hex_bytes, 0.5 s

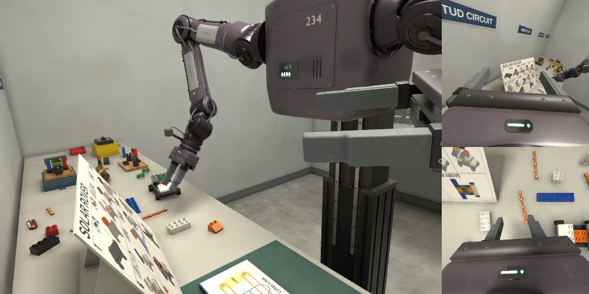R -185 328 837, -51 79 -33, -54 0 84, 54. L 90 44 245, -92 7 39, 38 -16 91, 110. Base. Camera 1233, -1 25 97, 100 6 0

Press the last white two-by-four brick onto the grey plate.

7CF3A09EC8357C87918348018047FC800800800000800800800
